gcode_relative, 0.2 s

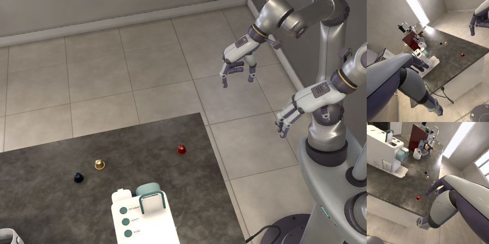R 387 -234 330, 0 13 -99, 99 -13 -1, 40, tips 17 9 137, 26 94 139, 6 37 99, -11 31 88. L 316 54 421, 0 0 -100, -99 13 0, 106, tips 17 12 136, 28 -115 137, 5 -116 138, -18 -116 134. Camera 791 680 1291, -15 -63 -76, -96 28 -4

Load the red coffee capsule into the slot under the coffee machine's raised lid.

T1 G91 G1 X27.9 Y-15.3 Z-34.3 A5.7 B-0.1 C-0.4 S26.4
T1 M100 (thumb) -0.1 6.4 -0.1
T1 M100 (index) -0.6 -6.0 0.0
